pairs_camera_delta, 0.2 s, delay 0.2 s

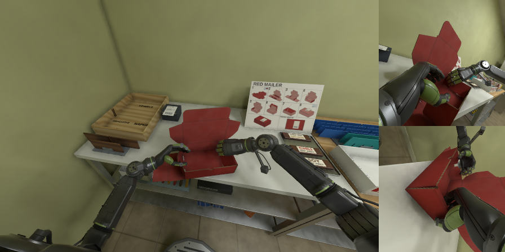R 188 136 668, -6 24 97, -99 9 -9, 33, tips 14 23 124, 21 72 125, 4 69 125, -13 68 122, -27 71 110. L -16 143 582, 96 26 9, -21 90 -38, 43, tips 15 -18 124, 21 -76 126, 4 -76 125, -13 -77 122, -27 -79 110. Base. Camera 579, 0 -75 -66

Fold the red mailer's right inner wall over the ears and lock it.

R: position x=-1 y=+14 z=+0 rotation rx=-8.9 ry=+2.5 rz=-2.8 grip=-10 thumb thumb_x=+2 thumb_y=+11 thumb_z=-2 index index_x=+0 index_y=-4 index_z=-1 middle middle_x=+0 middle_y=-1 middle_z=-1 ring ring_x=+0 ring_y=-1 ring_z=+0 little little_x=+0 little_y=-2 little_z=+0 | L: position x=+1 y=+4 z=+4 rotation rx=-0.2 ry=+0.0 rz=-0.3 grip=+6 thumb thumb_x=-6 thumb_y=+7 thumb_z=+0 index index_x=+0 index_y=+0 index_z=+0 middle middle_x=+0 middle_y=+0 middle_z=+1 ring ring_x=+0 ring_y=+0 ring_z=+0 little little_x=-2 little_y=+1 little_z=+0 | base forward=+0 left=+0 turn_left=+0.0
